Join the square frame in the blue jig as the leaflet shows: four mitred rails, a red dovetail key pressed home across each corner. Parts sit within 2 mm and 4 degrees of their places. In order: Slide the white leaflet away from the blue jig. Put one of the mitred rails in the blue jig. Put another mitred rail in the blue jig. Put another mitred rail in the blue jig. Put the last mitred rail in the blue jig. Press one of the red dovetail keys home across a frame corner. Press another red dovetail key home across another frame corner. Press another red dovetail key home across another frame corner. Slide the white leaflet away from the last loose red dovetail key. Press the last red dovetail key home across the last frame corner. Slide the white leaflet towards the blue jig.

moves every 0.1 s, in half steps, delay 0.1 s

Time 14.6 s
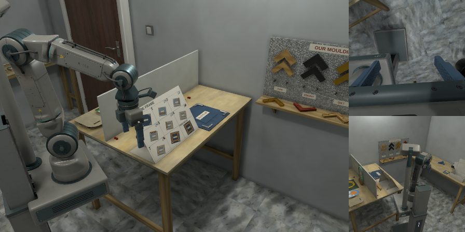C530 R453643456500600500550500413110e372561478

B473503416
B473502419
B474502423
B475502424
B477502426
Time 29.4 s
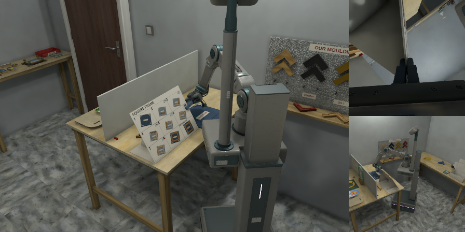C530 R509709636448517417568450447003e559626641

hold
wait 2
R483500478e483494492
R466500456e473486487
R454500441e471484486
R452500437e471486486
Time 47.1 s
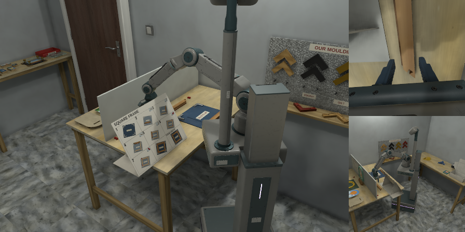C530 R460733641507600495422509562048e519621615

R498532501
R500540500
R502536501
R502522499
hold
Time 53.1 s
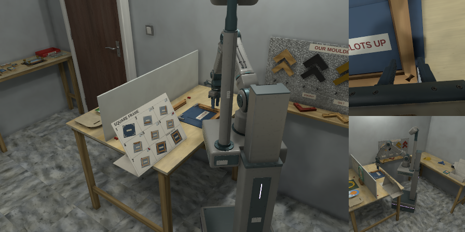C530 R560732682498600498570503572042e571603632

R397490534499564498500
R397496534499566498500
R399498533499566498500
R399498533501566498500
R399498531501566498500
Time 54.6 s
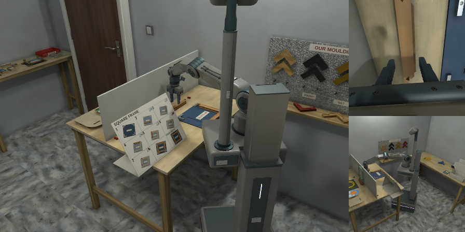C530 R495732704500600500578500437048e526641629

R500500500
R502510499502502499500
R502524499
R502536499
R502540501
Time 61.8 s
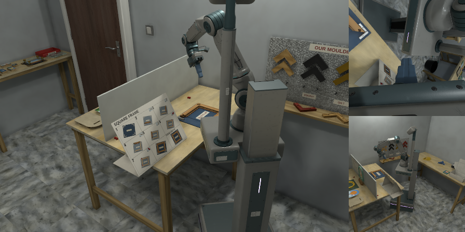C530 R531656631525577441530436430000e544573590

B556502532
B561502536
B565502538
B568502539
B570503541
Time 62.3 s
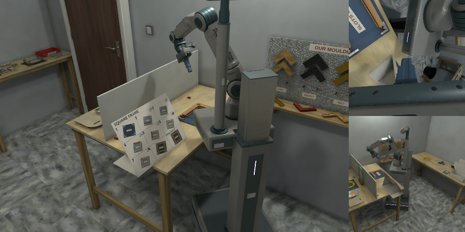C530 R517656656532577444539436434000e535573615

B570503541
B568503539
B565502536
B560502533
B555502531
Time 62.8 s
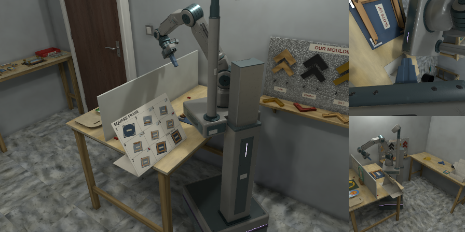C530 R497656681540576450548436441000e520573643

B548502528
B540501523
B531501516
R502498498 B522501511
B512501507
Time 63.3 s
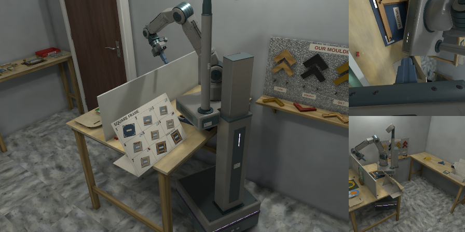C530 R482656695545576454553436445000e509573661

hold
hold
hold
hold
hold
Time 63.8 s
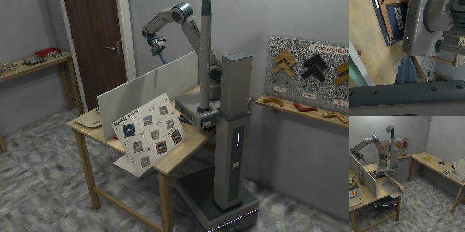C530 R481656696545577454554436445000e507573663

hold
R475512517 B500500500
R446524537
R420536555
R404542563
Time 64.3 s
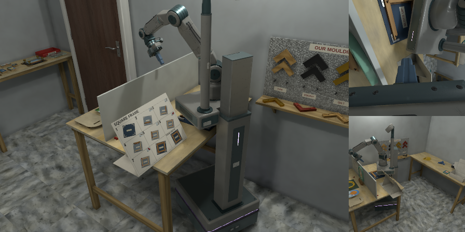C530 R474659701545576454554436446000e501577665

R402546567
R402554563
R419578545
R440602524
R471618506
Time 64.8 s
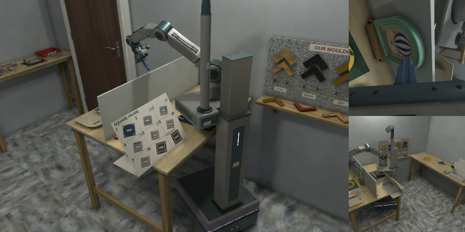C530 R450676716545576454553435446000e481601680

R495626493
R510630487e470552498
R514630486
R518628486
R520622489
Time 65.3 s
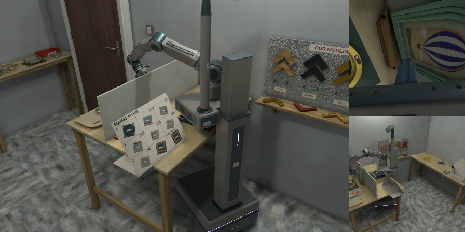C530 R450710714545576454553435446000e472618683

R518604488
R514578488
R507542491
hold
hold
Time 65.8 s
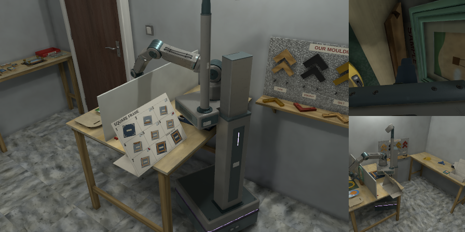C530 R453730711545576454554435446000e468629685

hold
hold
hold
R500498500
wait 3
R512520489502498500500
R521538479502496500500
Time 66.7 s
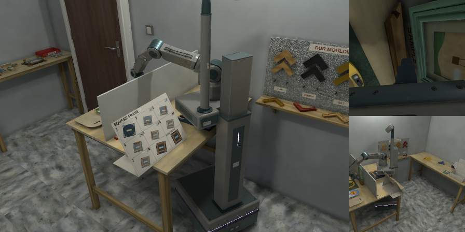C530 R453730711545577454554436445000e468629684

R521538479
R514526490
R506514497
R500506500
R489506509
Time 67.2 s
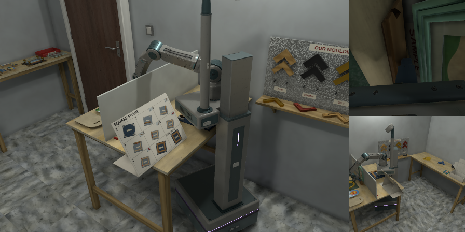C530 R457737708546577455555436446000e467630683

R475506517
R468506524
R468506526500500500500
R470506524
R473506522
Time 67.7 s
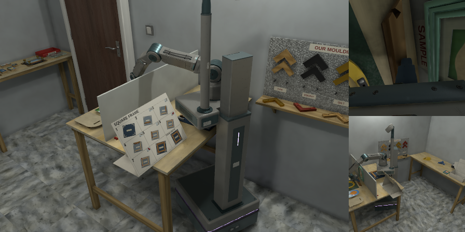C530 R451737712546577455554436446000e466636686

R482506514
R491502505
R496482499501500504500
R494460497505500509540e501452478
R493464495513498524540
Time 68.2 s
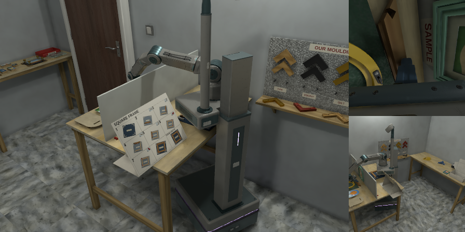C530 R447736715546577455555436446000e467638688

R487484492519494539540
R485496492522492545511
R483500492522494545500
R485500492521494539500
R489500494518494531500
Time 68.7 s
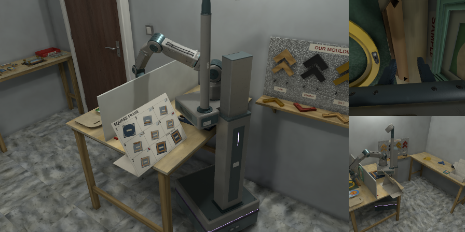C530 R443731713519594470574466441042e471616679

R492500497512496518500
hold
R498500500500500502500
hold
hold
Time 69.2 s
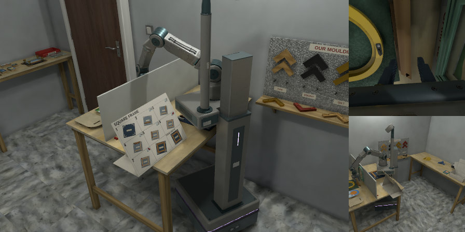C530 R442731712505598479579483441042e474609677

R502516500500502500500
R502534500
R502540500500502500500
R502536500500504500500
R502522500
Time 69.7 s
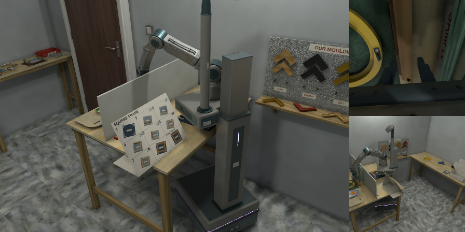C530 R442737712505598479578483440042e473612679

hold
hold
R500500498500500500460
R500500498500500500460
R500500500500500500460
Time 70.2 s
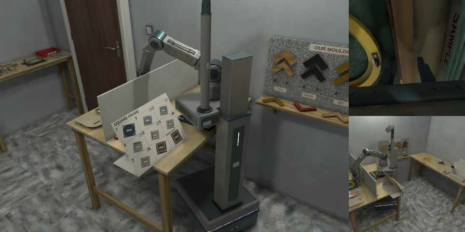C530 R442740712505598479578483439040e472614679

hold
hold
hold
R497470504
R497436506
R495402507
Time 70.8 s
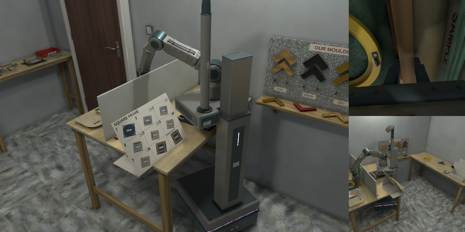C530 R442738712505598479578483439027e473613679

R495384509
R491376509e534440470
R489374507
R487374506500498500500
R489374509
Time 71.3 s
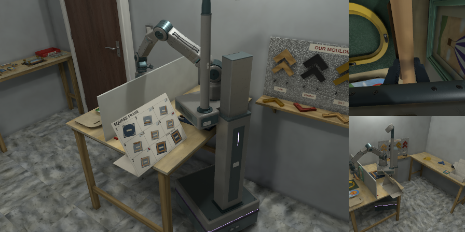C530 R440708714504598479578483439027e481597672

R489376507
R489376507
R489376507
R489380507
R491400507
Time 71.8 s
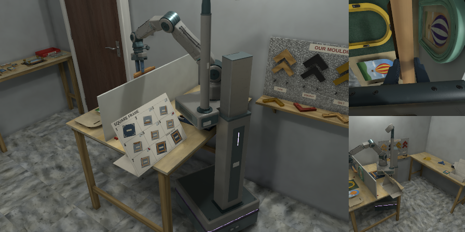C530 R437674716504598479578484440027e491585669

R493426505e506494499
R495460503
hold
hold
hold
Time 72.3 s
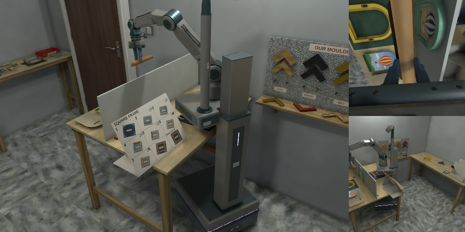C530 R435657717505598479578483440027e494583669

hold
hold
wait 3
B498500499
B491500495
R502500498 B481500489
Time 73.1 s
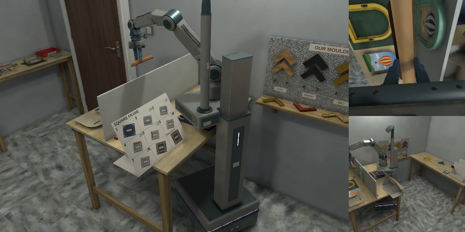C530 R435658717505598479578483440027e494583669

B471500483
R502498496500500500500 B462501478
R502498500 B454501473
B447502469
B441502467
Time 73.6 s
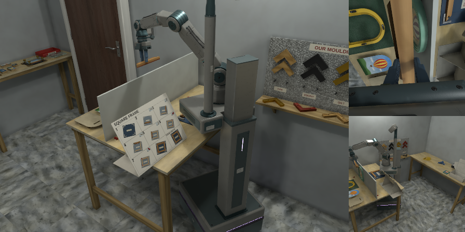C530 R448658711503598478574483435027e503583658

B436502464
B433502463
B431502461
B430503460
R500500500 B431503460
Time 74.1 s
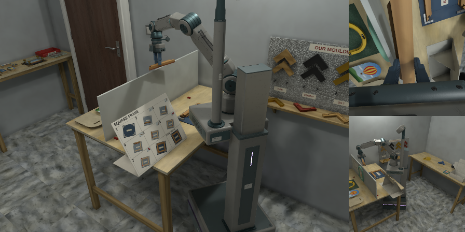C530 R471658693500598478564483425027e519583634

B434503462
B438502467
B443502469
B449501472
B456501475
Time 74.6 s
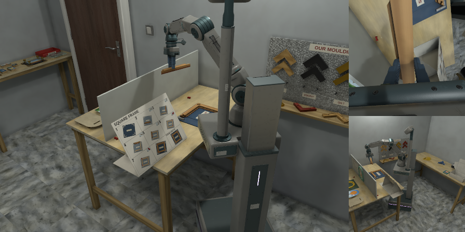C530 R492658672497598478553483417027e531583607

B465501481
B474501485
R499500502 B484500492
R498500501 B494500497
hold
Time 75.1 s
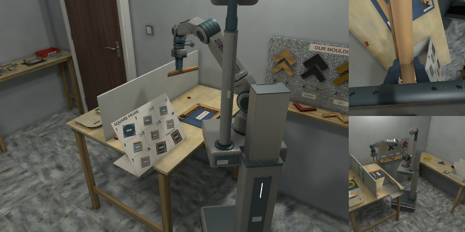C530 R502657661496598479548483414027e536583593

hold
hold
hold
hold
hold
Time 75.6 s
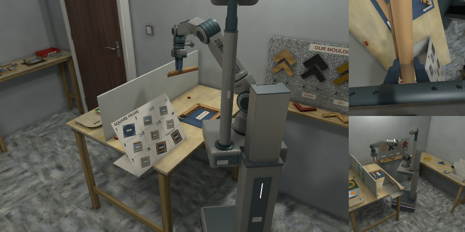C530 R502658661496598479548483414027e536583593

R508526498502512499500
R515556494504526499500
R521584492503540497500
R526602490503548497500
R528612490504552499500
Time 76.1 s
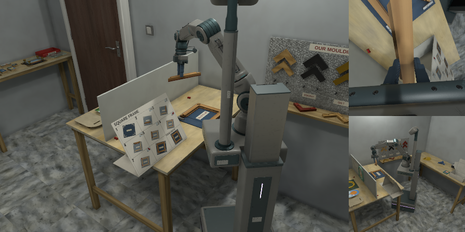C530 R504668660493598481532484406027e536583592

R528612488506552498500
R530610487504552499500e474520505
R530612487502552501500
R528612490502552501500
R530610489501552502500
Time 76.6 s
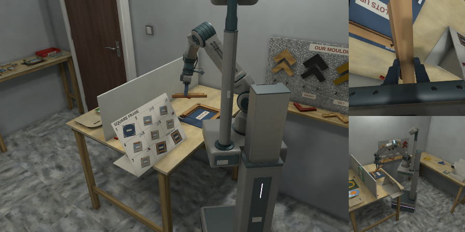C530 R512699657487598489484487402027e530588594

R528610490501552504500
R528606490501550504500
R521588492499536502500e490542538
R511566495499522502500e490536530
R503536497
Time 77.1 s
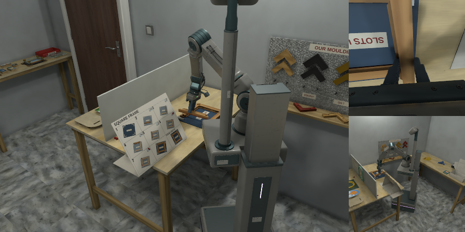C530 R519727654481598496444486418027e527598604

hold
R500498500500500500500
hold
hold
hold
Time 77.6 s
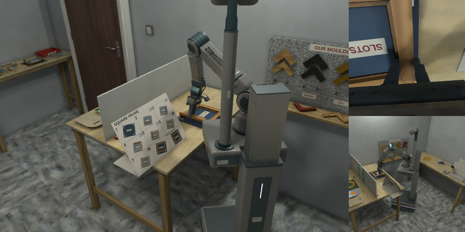C530 R519732654480598497440486421027e526601606

hold
hold
R502498499
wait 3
R502510501503502497500
R502520501505504495500
R502524501
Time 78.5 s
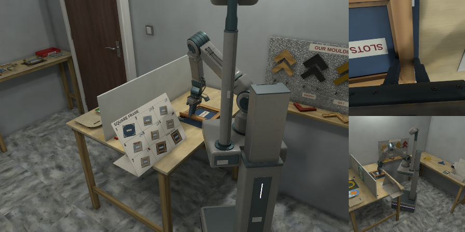C530 R519732654481598498440487421027e526601606

R502522501
R502522501
R500522500
R498520499
hold
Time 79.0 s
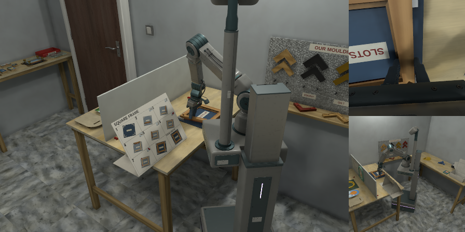C530 R520736654483598500438489422027e524604608

R498518499500498500500
hold
hold
R497504497
R495492497
R495478495
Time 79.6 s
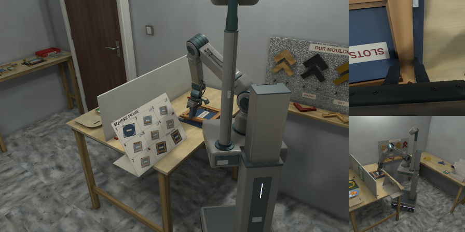C530 R520736654482598500438489422027e525604608

R495468495
R496478493
hold
hold
R501498502
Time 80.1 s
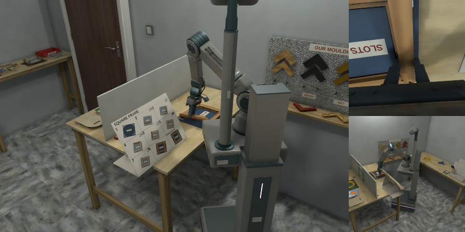C530 R519732653482598500439489422027e525601605

R501500502
R503508503501500502500
R503516503501498504500
R503520503
R503520503
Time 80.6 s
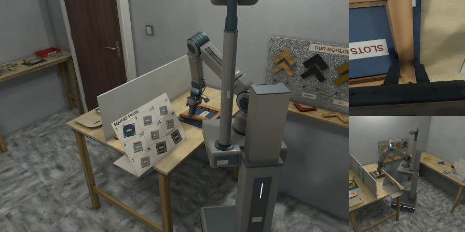C530 R520733654481598500440488421027e526602607

R502522501
R500524500
R499524498
hold
hold
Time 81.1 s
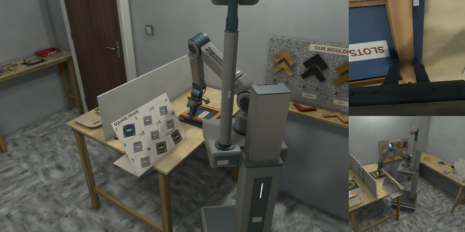C530 R520735655480598501439488421027e527603609

R499512498
R497498497
R496484495
R496472495
R499478498
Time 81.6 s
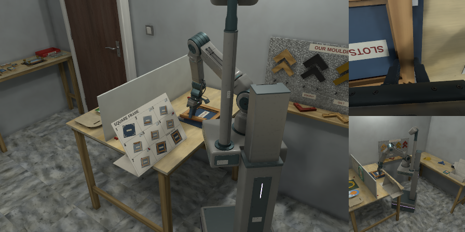C530 R520734654481598500440488421027e527602608

hold
R500500500
hold
R500500500
R500508500505500496500
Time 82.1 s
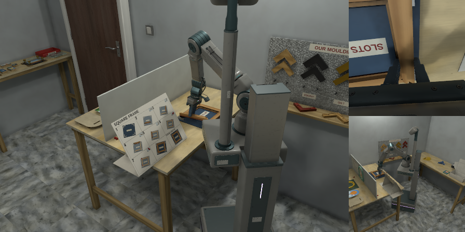C530 R519732654481598500440488421027e527600606

R500516500509500495500
R502522499507500496500
R505522503
R503522503e492518508
R502522501
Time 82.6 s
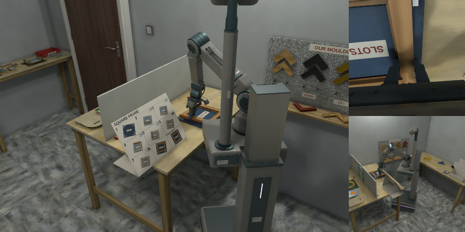C530 R520736654482598505440493420027e526602607

R501516498
hold
R499506498
hold
R499506498500498500515
hold
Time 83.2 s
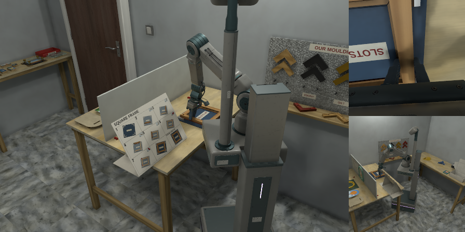C530 R520738654483598505439493421027e525604608

hold
hold
R500494500
R503470503500496500500
R510440506501490498496
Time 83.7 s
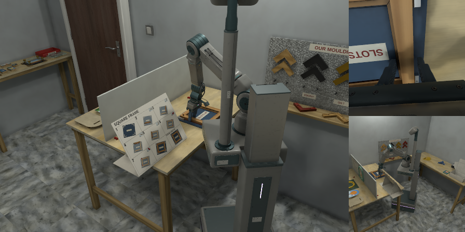C530 R520738654483598505440493421042e525604608

R524414518503470497500
R536400531503450495500
R543394542503438495500
R543396544503432495500
R544396546503432495500
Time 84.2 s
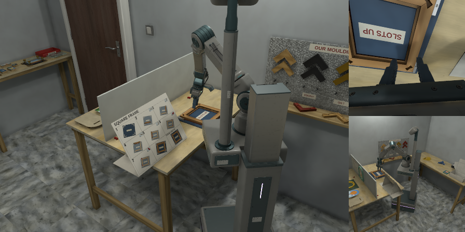C530 R527716660485599502469497405038e532591602

R544398546503432495500
R543398544501432498500e541474499
R543398544499432498500
R543398544500432500500
R543398544500432500500
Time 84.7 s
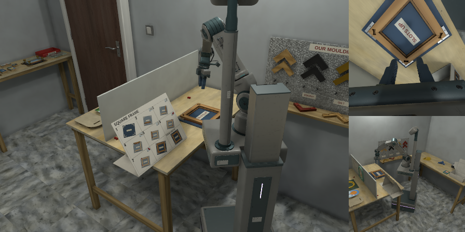C530 R538688672489599495532499405038e545583601

R543398544501432502500
R540402541499434502500
R534418534499444502500
R526440526499458502500
R514468515501478502500
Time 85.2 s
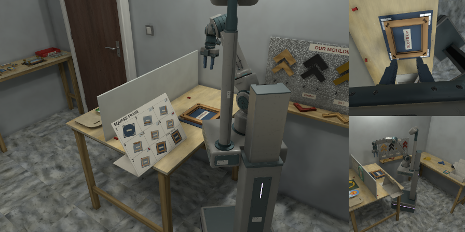C530 R550662683492599489580500440038e556580605

R504490505500492500500
hold
hold
hold
hold
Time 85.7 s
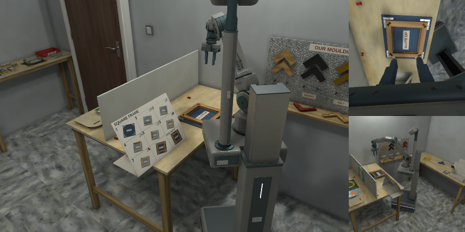C530 R551658685493599488586500449038e557581606

B502500502
B509500506
B519500512
R501502504 B529500518
B538501523
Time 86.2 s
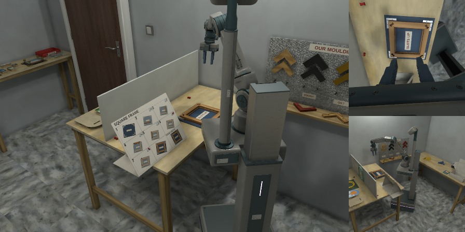C530 R548657689493599488587500450038e556580609

R498500500 B546501528
B553502531
B560502534
B564502537
B567502538
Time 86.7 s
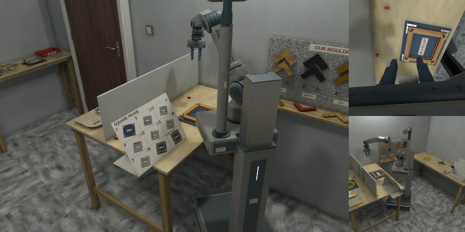C530 R529657712495599488592500461038e546580631

B569503540
B570503541
B569503540
B566502537
B562502535
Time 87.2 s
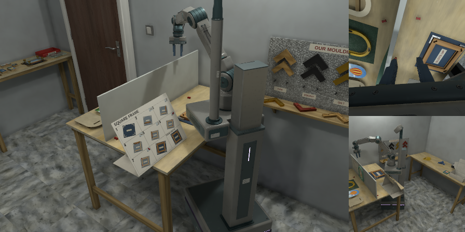C530 R499658738497599487597500475038e529580661

B557502532
B550502530
B542501524
B534501518
B525501513
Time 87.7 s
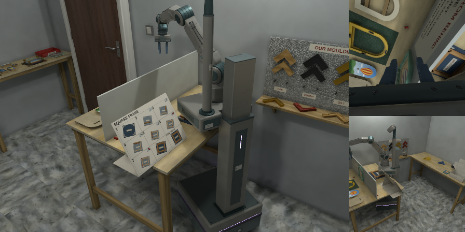C530 R475658755498599486599500486038e512581683

R502500500 B516501509
hold
hold
hold
hold
